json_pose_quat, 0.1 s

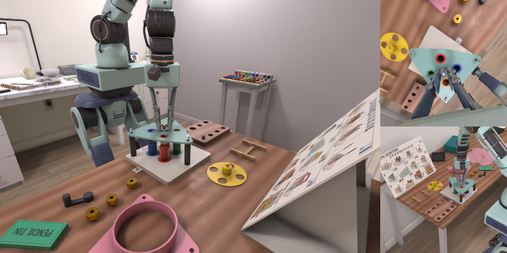R 450 -94 898, 0 0 -100, -67 -74 0, 20. Base. Camera 895 -495 1153, -59 70 -40, 76 65 2
{"arm": {"position": [0.450, -0.094, 0.898], "rotation": [0.002, 0.934, -0.358, 0.000], "gripper": 0.020}, "base": [0.000, 0.000, 0.000]}

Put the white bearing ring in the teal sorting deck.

{"arm": {"rotation": [0.002, 0.933, -0.359, 0.000], "gripper": 0.035}}
